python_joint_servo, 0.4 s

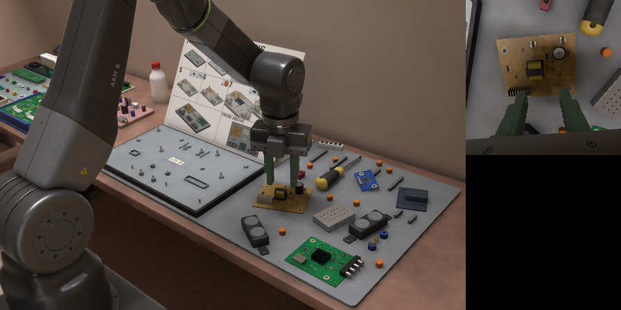R joints -1 42 93 0 45 -23, 530 -58 771, 0 0 -100, 39 -92 0, 37. Torso joints 351. Base. Camera -167 -620 1355, 61 61 -50, 68 -73 -7
arm.servo_j([-0.015, 0.728, 1.626, 0.005, 0.786, -0.393])
arm.gripper.move(0.037)
torso.move(0.351)
base.move(0.000, 0.000, 0.000)

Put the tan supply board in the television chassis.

arm.servo_j([-0.048, 0.812, 1.590, 0.005, 0.738, -0.360])
